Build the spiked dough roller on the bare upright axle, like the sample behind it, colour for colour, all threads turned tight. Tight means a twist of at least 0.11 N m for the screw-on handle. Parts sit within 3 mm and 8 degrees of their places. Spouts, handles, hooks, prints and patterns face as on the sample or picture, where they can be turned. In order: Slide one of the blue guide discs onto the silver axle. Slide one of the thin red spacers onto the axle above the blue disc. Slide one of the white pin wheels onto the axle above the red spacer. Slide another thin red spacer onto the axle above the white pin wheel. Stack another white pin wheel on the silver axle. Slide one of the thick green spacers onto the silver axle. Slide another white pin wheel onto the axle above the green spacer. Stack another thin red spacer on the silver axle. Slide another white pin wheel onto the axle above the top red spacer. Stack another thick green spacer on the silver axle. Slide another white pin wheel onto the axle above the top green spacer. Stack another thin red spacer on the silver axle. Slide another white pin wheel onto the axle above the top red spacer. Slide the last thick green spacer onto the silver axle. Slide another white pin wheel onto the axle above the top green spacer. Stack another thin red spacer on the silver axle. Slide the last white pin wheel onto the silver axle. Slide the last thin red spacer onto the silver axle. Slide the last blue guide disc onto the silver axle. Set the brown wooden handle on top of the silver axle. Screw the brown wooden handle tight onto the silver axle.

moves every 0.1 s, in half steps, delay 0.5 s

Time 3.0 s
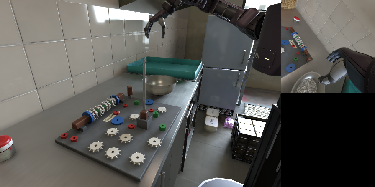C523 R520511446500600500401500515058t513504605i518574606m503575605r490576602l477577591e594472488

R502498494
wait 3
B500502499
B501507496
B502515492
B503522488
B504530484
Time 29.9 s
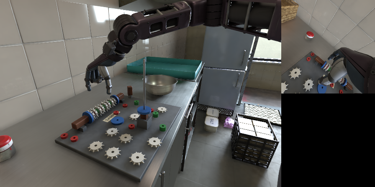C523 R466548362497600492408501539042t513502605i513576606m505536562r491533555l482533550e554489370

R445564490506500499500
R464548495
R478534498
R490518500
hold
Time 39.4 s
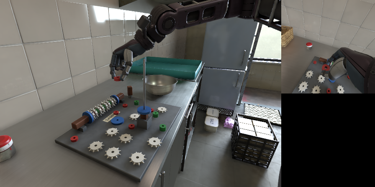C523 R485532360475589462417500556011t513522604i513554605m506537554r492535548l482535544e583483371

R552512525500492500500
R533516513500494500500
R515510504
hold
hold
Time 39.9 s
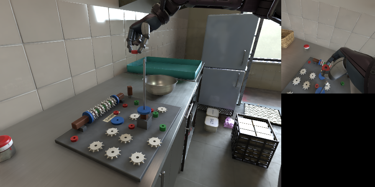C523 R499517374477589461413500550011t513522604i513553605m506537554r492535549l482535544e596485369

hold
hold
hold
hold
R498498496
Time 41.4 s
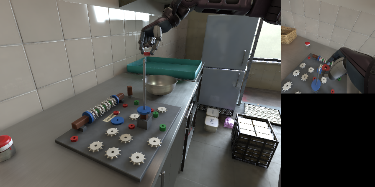C523 R507519378479589460411500546011t513522604i513553605m506537554r492535549l482535544e602489368

R493502487
R496504489
R498506493
R500510497
R500510497
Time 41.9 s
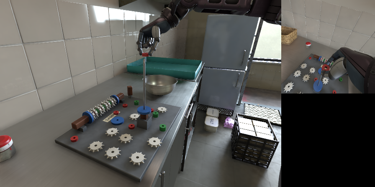C523 R506520375479589460411500546011t513522604i513553605m506537554r492535549l482535544e601488368

R500508497
hold
hold
hold
R500520497
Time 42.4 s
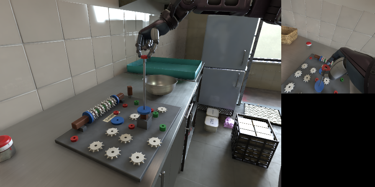C523 R505521374479589460411500546011t513522604i513553605m506537554r492535549l482535544e601488369

R498542499
R498568499
R500588497e498518503
R500600497
R498604496t500508498
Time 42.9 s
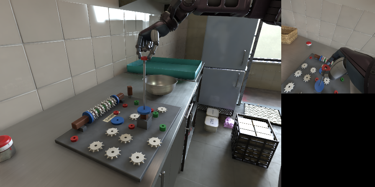C523 R505522374479589460411499546011t513522604i513553605m506537554r492535549l482535544e601489369

R500606497t500507498
R500598497t500508498i501492498r500500499
R500582497t500510498i501490498m500500499l500500499
R500564497t501511498i502489497m500501499r500501498
R500546497t500506499i501493498
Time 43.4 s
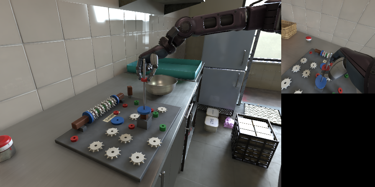C523 R505543374479589460411500546011t513522604i513553605m506537554r492535549l482535544e600493369

R500528497r499500500
R500514497m500500501r500500501
Rl500500501
hold
hold
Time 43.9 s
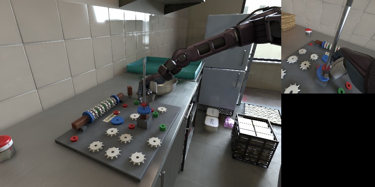C523 R505565374479589460411500546011t513522604i513553606m506538554r492536548l482535543e596501371

R500498497t500504499i500497499
R500494497t500499500i500499500l500500499
R500488500t500498500i500502500
R503484502t500496500i500504500e505488496
R517480511500504500500t500490500i500512500m500500502r500499501l500500501
R535476520500510500500i500513500m500501503r500499504
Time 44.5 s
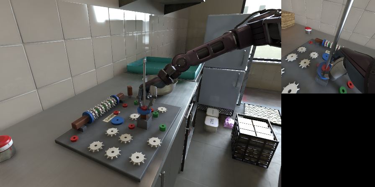C523 R505568374479589460411500546011t512522605i513553605m506538554r492536548l482535544e595502372

R551476512500516500500m500499506r500500503l501498503
R559476493500516500500i500504500m500499505r500500503l500499503
R552478462500510500500l501498503
R537484435m500500502r500500502l501499503
R511492415500494497500
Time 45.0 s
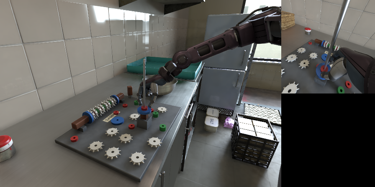C523 R506565375478589460412500547018t512517605i513559605m506538555r492536548l481535543e597501371

R485498405500488497500m500500501r500500502
R453508410500486500500t500501500l500500501
R430518423500488500500r500499501
R411524441498492499500l500500501
R402528457
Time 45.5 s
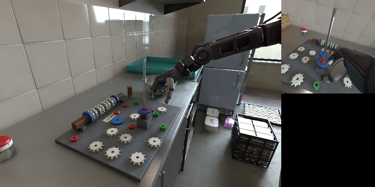C523 R519560371474589462417499556030t512510605i513568606m506537561r492535553l482533548e613502365

R396530468499506502500r500499501
R398534474500512503500
R399538483502520501500
R401540487500524500500
R411540491500524500500
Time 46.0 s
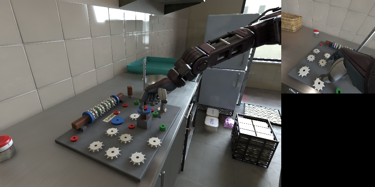C523 R507562350479589460412500547029t512511605i513568606m506537562r492535555l482532550e599502371

R428540495502522501500
R451536498502516501500
R472528501500510500500
R489516501
hold
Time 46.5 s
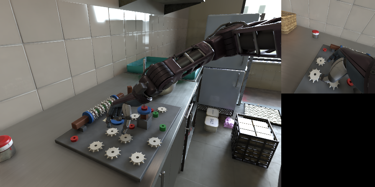C523 R480571344474589462418501557029t512511605i513568606m506537562r492534556l482532550e570512373

hold
hold
R494510498
R488520499
R487526500e485510493
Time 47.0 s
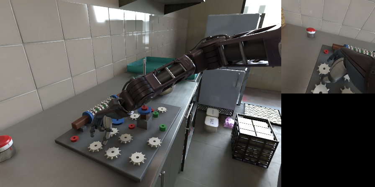C523 R468580344470589465425501566029t512511605i513568606m506537562r492534556l482532550e558520370

R490526500
R494522501
R497514498
hold
hold
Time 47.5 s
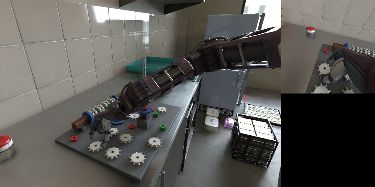C523 R467582344470589465425501566029t512511605i513568606m506537562r492534556l482532550e557522369

R500502497t500505500i500495500
hold
Ri500495500
Rt500505500i500494500
hold
Rt500505500
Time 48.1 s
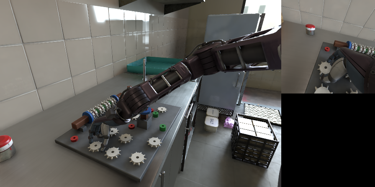C523 R466586345470589465425501566029t512511605i513568606m506537562r492534556l482532550e555524368

Rt500505500
Rt500503499i500496499
Rt500509498i501490498m500500499r500500499l500500499
Rt501514497i502484496m500500497r500500497l500500498
R500498497t501516497i502483496
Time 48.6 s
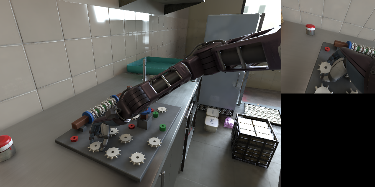C523 R466586345470589465425501566023t513514605i513562606m506537562r492534556l482532550e555524368

R502486497m500500497l501500498
R503466500t501513498i502487497m500500497r500500498l501500498
R509440505502496501500t500508499i501492499r500500498
R515422509502492501500t500507499i500494499m500500497r500500498l500500498e524442518
R525408514500490500500r500500498e532426520
R529400518500488500500i501492498l500501499e539418518
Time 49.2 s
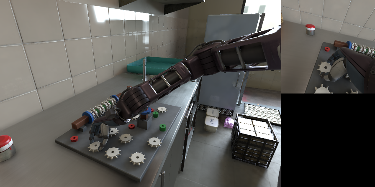C523 R466586345470589465425501566019t513517604i513559605m506537559r492534553l482533548e555524368

R532400520500488500500t501508499m500500499r499501498l500501499
R536398523501488498500t501509498i502491498l500501499
R538402522501490498500t501512498i501489498m500501498l500501499
R539404525500492500500t501514497i501487497r500501498l500501499
R542406527498492499500t501516497i501485496l500501499
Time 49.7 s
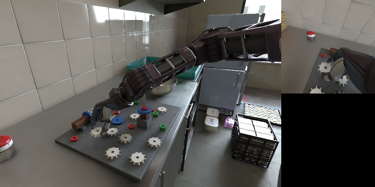C523 R469571347471589465422500563019t513516605i512560606m506537555r492533551l483533546e560513372

R544408531498492499500i502485496l500501499
R547412534500492500500t501515497r500501499
R552416538500492500500t501514497l500500499e559476490
R557426541501492498500t501513498i502487497r500501499
R561438545501492498500t501512498
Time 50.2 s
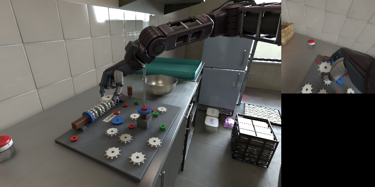C523 R478545353475589463417499556019t513516604i513559605m506538553r491534549l482534544e574495374

R562462548500492500500
R557484544i502488497
R543504533498496499500t500509498i501490498
R527512521t500506499i500494499r500500501
R511510509t500505499i500495499m500499501r500500502l501500501
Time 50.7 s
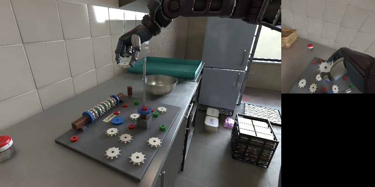C523 R492523363477589461413500550019t513517604i513559605m506538553r492536547l482535543e589488371

Rt501506499i501494499m500499502l501499502
hold
Rt500507499i501493499
hold
R498502496
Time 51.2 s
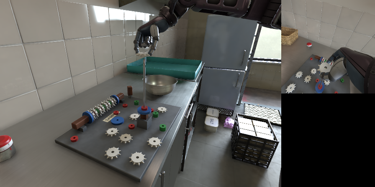C523 R505519373479589459411500546020t513516604i513559605m506538553r492536547l482535543e600491369

R497506498
R497508498
R498508499
R500508497
R500506497
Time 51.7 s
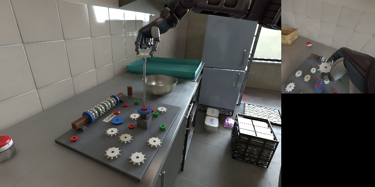C523 R505520374479589459411500546020t513516604i513560606m506537555r492536549l482534544e600492369

R500504497
hold
hold
hold
R500518497
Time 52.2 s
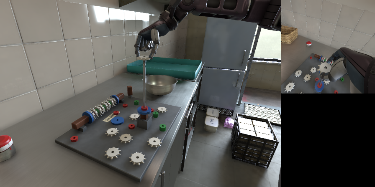C523 R505522374479589459411500546020t512516604i513560606m506537555r492536549l482534544e600492369

R500538497
R500564497
R500584497e502518501
R500596497
R500602497
R500600497
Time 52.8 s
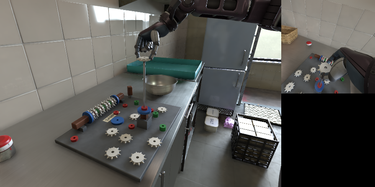C523 R505524374479589459411500546020t512516604i513560606m506537555r492536549l482534544e600493369

R500594497
R500578497t502507499
R500560497t502508499i501492498
R498542499t502507499i501493498
R500528497t500507499
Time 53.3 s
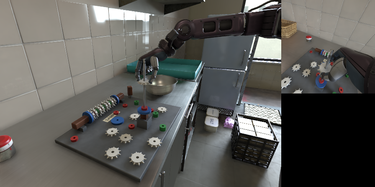C523 R505545374479589459411500546020t512516604i513560606m506537555r492536549l482534544e600498370

hold
R500502497
hold
hold
Rt500504500i500496500
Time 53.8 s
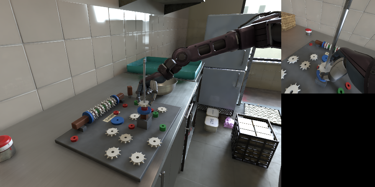C523 R505564374479589459411500546020t514516604i513559605m506537555r492536549l482534544e597505371

R500496497t501500500i500499500
R500492497t500498500i500502500
R500488497t500496500i500504500
R500484497t499493500i500509500m500500502r500500501l500500501e504488501
R500478500t499495500m500500504r500500502l500500502
R505464506503500500500t500498500i500505500m500500505r500498505l500500503
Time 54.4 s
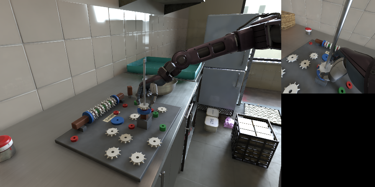C523 R505566374479589459411500546020t513515605i512560605m506537555r492536549l482534544e597505371

R512450514504500498500m500500505
R515428514505500496500r500500502l500500502
R511408511508498496500r500500502
R508394506511498496500l500500501
R503392500512496494500m499500501l500500501
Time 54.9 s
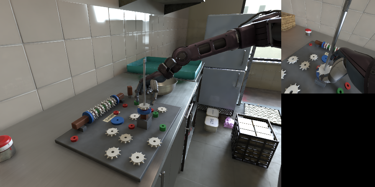C523 R505562374479589460411500546031t513509605i512568605m506537558r492536550l482534546e597503371

R496390492513496493500e494456498
R488396483515496491500e482452501
R472410474517496491500
R459436465517496491500
R440466456519494492500
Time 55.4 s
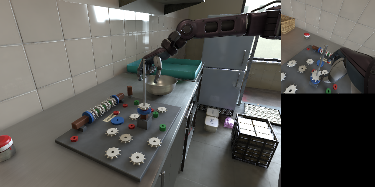C523 R508540378482592466411499545030t513510605i512569605m506537562r492534555l482534548e602498369

R427496451522492492500
R418526452523492490500
R416550455522494492500e408480502
R419570465521494493500
R425578472521494493500
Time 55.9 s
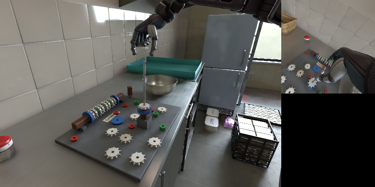C523 R502518373490597479409500542030t513510605i512569605m505537562r492534555l482534549e596487370

R430584476518494493500
R432586477516496495500l500499501
R434586477515496497500
R434588474515496497500e415534479
R435588473514496495500
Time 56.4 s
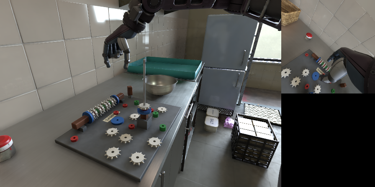C523 R482529363499600497407500536030t513510605i512569605m505537562r492534555l482534549e572481371

R436586471512498497500l501500500
R438588469512498497500
R441586472511498499500
R450580476511498499500
R459570481508498499500e449546461
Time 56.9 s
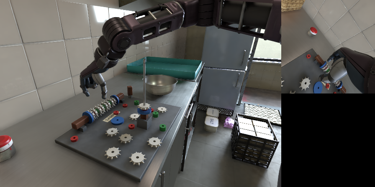C523 R464551358504599512405501532030t513510605i512569605m505537562r492534555l482533550e549489368

R473552489506498499500
R482534497
R493520499
hold
hold
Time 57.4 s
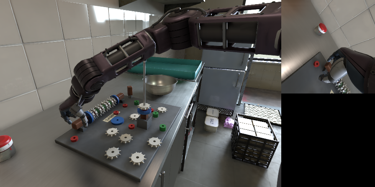C523 R449573352507597521405500530030t513510605i512569605m505537562r492534555l482533550e529503358

hold
R501498498
hold
R503498500
hold
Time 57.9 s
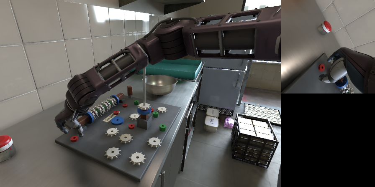C523 R446580351507597523404500529030t513510605i512569605m505537562r492534555l482533550e524508353

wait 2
R496508502t499505500i500495500
R492520507
R492526507t500505500i500495500
R494524505t500504500i500495500
R496520502t500502500i500497500
R498514499t501507499i501492499m500500499r500500499l500500499
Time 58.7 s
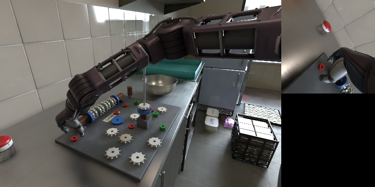C523 R446580351507597523404500529030t513510605i512569605m505537562r492534555l482533550e524508354

Rt500503499i500496499m501500500r500500501l500500501
Rt501508498i501491498m500500499r500500499l500500499
Rt500499500i500502500m500500501r500500501l500500501
hold
Ri499503501
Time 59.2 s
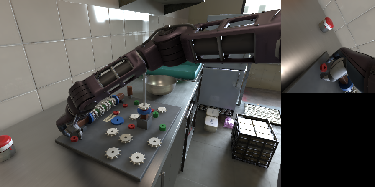C523 R444585353507597523404500530021t512516605i513562606m505537562r492534555l482533550e523513352

Rt500503500i500496500m500500499r500500499l500500499
R500500497t501509499i501490499m500500497r500500497l500500498
Rt500512498i501488497
Rt500510498i501490497m500500497l501500498
R502500497t500509498i501489497m500500497r500500498l501500498
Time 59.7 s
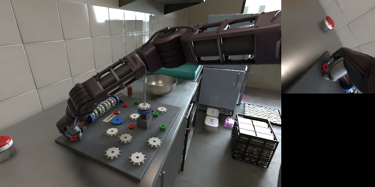C523 R444586353507597523404500529015t513520604i513558605m505537562r492534555l482533550e523513352

Rt501506499i501493499r500500498
R509500495499504502500t501502500i500497500m500500497r500500498l500500498
R521500489496508502500i500498500r500500498
R533500483488512503500r499501499l500501499
R540500481479514507500t500503500i501495499m500500501e531496529
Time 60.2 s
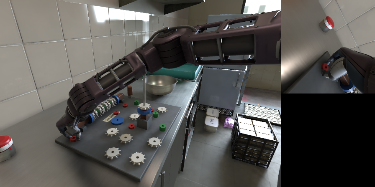C523 R444586353507597523404500529010t513523604i513555605m505537559r492534553l482533548e523513352

R540500481474514510500
R539500482470514512500t500502499i501496499r500500501l500500501
R537500485466512514500m500500501
R533500487466510514500t500499500i500499500m500500502r500500502l500499502
R530500488468510515500m500500503r500500502
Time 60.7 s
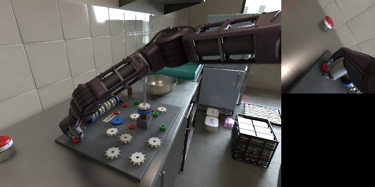C523 R448586351506598519406500534011t513523604i513556605m505537556r492534550l482533546e525513354

R527500488468510515500t501501500i500498500m500500503r500500502l500500502
R526502490469508517500
R525502491468508518500t500501500i500498500r500500501
R522502492471506518500m500500501
R518502493476504514500r500499501
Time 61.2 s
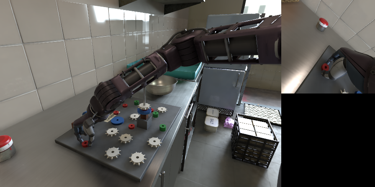C523 R457586347496600492411500545011t513522604i513555605m505536557r492535551l482534547e538515363

R512502494481504511500
R508502493487504507500
Rl501499501
Ri500498499
hold
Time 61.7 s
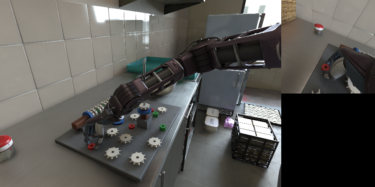C523 R463586344479592466414500551011t513522604i513556606m505536560r492534553l482533548e552522367

hold
Rt499501500i500497500
Rt500506499i501493499l500500499
Rt500511497i502487496m500500498r500500498l500500498
Rt500515496i502484495m500500497
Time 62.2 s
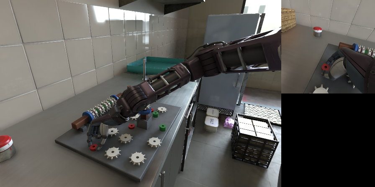C523 R465586343473587458416500554011t513522604i513556606m505536561r492534554l482533549e557525368

R500500497r500500498l501500498
R500488497m500500497r500500498l501501498e498486503
R501472498r500500498
R507446498t501511497i502490497m500500497r500500498l500500498
R514426498500498500500t501507498i501494498r500500498l500500498
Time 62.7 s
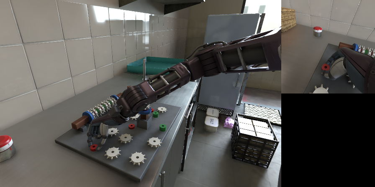C523 R465586343473587458415500553010t513523604i513555606m505536560r492533554l482533549e557525368

R520408503501496498500
R525402510m500501499r500501499l500501499e529424518
R529400518503496500500t501508498i501491498
R533402523503494500500t501510498i501490498m500501499r500501499l500501499
R538404529502494497500t502511497i502488497
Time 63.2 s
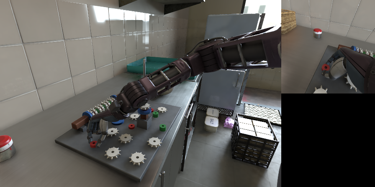C523 R465581343473587458416500554009t512523604i513554605m505536556r492533551l483533546e557521369

R541406529502494497500t502513497i502487496m500500499r500501499l500501499
R544408531t502514496i502486495r500501499
R549412535501496498500t502515496i502485495
R554418542501496498500r499501499
R557424544e567476491
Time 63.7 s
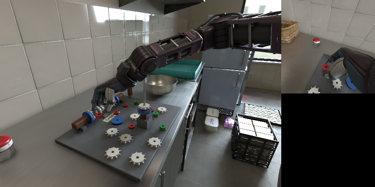C523 R472556347475588459414499551010t512523604i513554605m505537554r492534549l482534544e566503373

R563434549501498498500e567482489
R566444551501498498500
R563456549
R556468546501498498500
R543482536t500511497i501490497m500501499
